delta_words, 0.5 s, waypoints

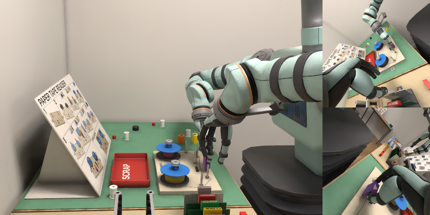R 154 381 899, 0 100 0, 9 0 -100, 14, tips 12 21 104, 12 58 105, 5 38 53. L 125 266 643, 0 100 0, 42 0 -91, 33, tips 13 -17 104, 18 -62 105, 3 -62 105. Base. Camera 438, 1 25 97, 100 -3 0

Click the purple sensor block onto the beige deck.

R down 8 tipaway 0 close 14t501512497i502488497m500500500 L right 0 close 1t500500500i500500500m500500500 B500500500
